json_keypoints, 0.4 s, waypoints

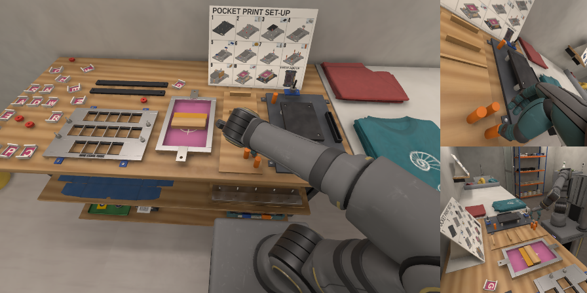R 338 60 81, 1 0 -100, 66 -75 0, 27, tips 12 19 104, 18 60 105, 3 59 105. Base. Head 3 54. Camera 12 162 543, 58 3 -81, 5 -100 0
{"arm": {"points": [336.6, 60.2, 200.6, 322.0, 78.2, 80.4, 353.2, 42.5, 80.7], "thumb": [12.3, 19.4, 104.3], "index": [17.9, 59.5, 105.4], "middle": [3.1, 59.5, 105.0]}, "base": [0.0, 0.0, 0.000], "head": [0.051, 0.947]}

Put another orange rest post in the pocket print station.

{"arm": {"points": [325.8, 62.0, 165.9, 310.6, 80.2, 45.9, 341.1, 43.6, 46.0], "thumb": [12.4, 19.2, 104.3], "index": [17.9, 59.6, 105.3]}}
